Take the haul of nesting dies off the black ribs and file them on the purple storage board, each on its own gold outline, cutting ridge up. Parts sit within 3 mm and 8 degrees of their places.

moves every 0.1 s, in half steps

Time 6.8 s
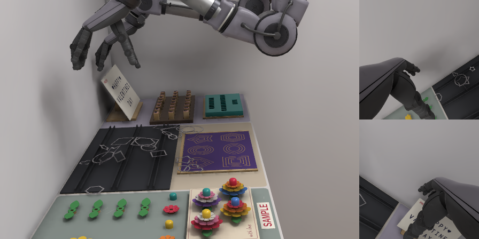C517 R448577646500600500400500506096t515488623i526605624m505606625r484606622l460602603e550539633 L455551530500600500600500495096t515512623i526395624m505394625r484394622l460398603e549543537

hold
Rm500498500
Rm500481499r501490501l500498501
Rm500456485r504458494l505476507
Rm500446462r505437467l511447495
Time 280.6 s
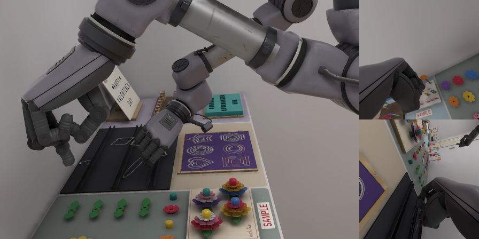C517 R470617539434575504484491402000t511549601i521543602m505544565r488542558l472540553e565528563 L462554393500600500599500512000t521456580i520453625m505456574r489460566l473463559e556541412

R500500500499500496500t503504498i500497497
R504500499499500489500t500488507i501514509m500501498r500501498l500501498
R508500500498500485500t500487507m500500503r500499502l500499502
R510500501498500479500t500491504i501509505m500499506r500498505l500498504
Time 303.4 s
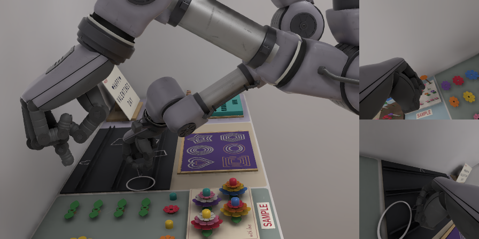C517 R468620538500600500433500575000t515540608i521550609m505545563r488543555l472539551e558538520 L462554393500600500599500512000t521456580i520453625m505456574r489460566l473463559e556541412

R500484500500498500500
R497486503502490501500
R492488506501480502500
R489492507499472502500
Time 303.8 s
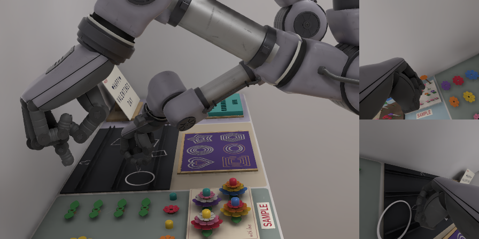C517 R467617538499600500426499567000t515540608i521550609m505545563r488543555l472539551e560537521 L462554393500600500599500512000t521456580i520453625m505456574r489460566l473463559e556541412

R489496509499466502500
R489498509501464504500
R489500509501462504500
R489500509499464504500
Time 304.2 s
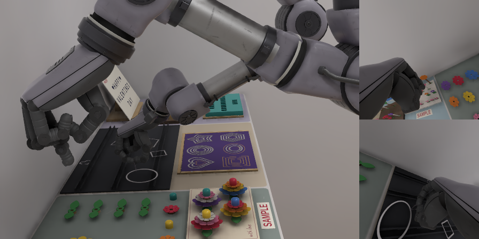C517 R464617540497600500410497544000t515540608i521550609m505545563r488543555l472539551e562537527 L462554393500600500599500512000t521456580i520453625m505456574r489460566l473463559e556541412

R488498511499464502500
R489498509501462502500
R487500509501462504500
R487500509499464504500
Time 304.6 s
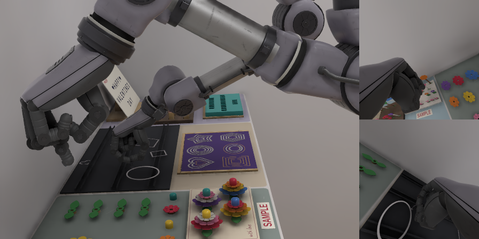C517 R462617542495600500402495520000t515540608i521550609m505545563r488543555l472539551e562537534 L462554393500600500599500512000t521456580i520453625m505456574r489460566l473463559e556541412

R489500509499464502500
R489500509501464502500
R487498509501464502500
R487498509501464502500
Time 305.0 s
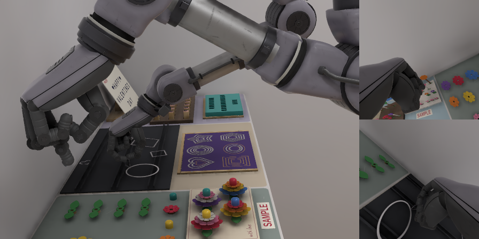C517 R458617544493600498401493489000t515540608i521550609m505545563r488543555l472539551e559537542 L462554393500600500599500512000t521456580i520453625m505456574r489460566l473463559e556541412

R489498509499462502500t503505498i500494497l500501499
R489500509499462502500
R489500509499462502500
R489500507499464502500
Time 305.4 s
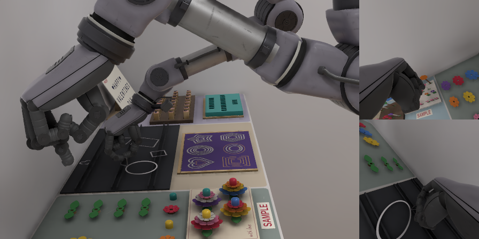C517 R456617546492600496408491462000t515540608i521550610m505545563r488543555l472540551e554536553 L462554393500600500599500512000t521456580i520453625m505456574r489460566l473463559e556541412

R488500507499464502500
R488502507499462504500
R489500509499462504500
R491500510499466502500
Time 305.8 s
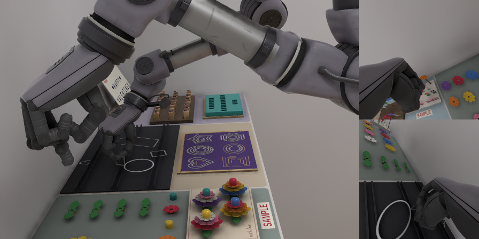C517 R453617548491599494422489438000t515540608i521550610m505545563r488543555l472540550e547534561 L462554393500600500599500512000t521456580i520453625m505456574r489460566l473463559e556541412

R490500505499472502500
R493502504499480502500
R495502503500486500500
R499502502
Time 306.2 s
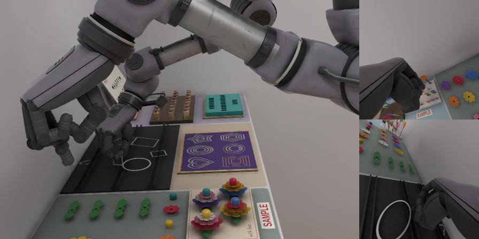C517 R452617548491599493432488427000t515540608i521550610m505545563r488543555l472540550e541533564 L462554393500600500599500512000t521456580i520453625m505456574r489460566l473463559e556541412

hold
R502500501500500500500
R500500500
hold
